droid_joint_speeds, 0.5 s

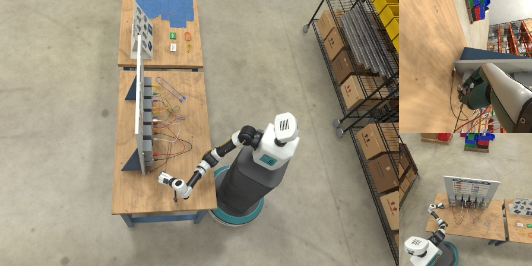R joints 22 25 77 -30 -102 36, 387 -546 107, -56 -29 -77, 43 -90 3, 3, tips 15 34 124, 16 58 126, 7 45 62, -10 42 56, -22 42 51. Torso joints 359. Base. Camera 920 -248 1968, -45 -12 -88, -46 88 12

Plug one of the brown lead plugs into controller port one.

[-0.21, -0.33, 0.04, -0.21, 0.45, -0.10, 1.00, 0.000, 0.000, 0.000, 0.000, 0.000, 0.000, 0.000, 0.000, 0.000, 0.000, 0.000, 0.000, 0.000, 0.000, 0.000, 0.000, 0.000, 0.000, 0.000]
